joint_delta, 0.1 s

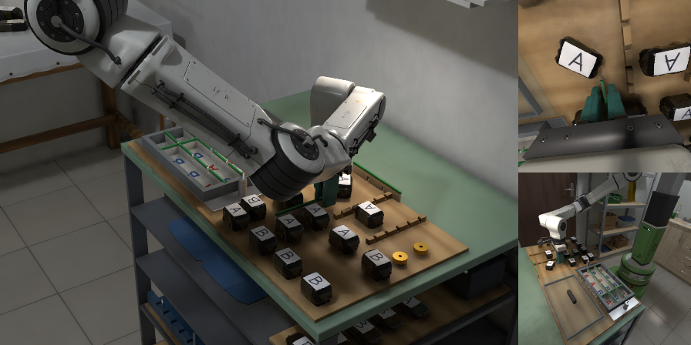R joints 39 50 -84 78 -130 87 34, 812 75 31, 0 0 -100, 7 -100 0, 16. Torso joints 494. Base. Camera 73 -993 871, 41 75 -52, 88 -47 1

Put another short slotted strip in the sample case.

R500500500500500500500484
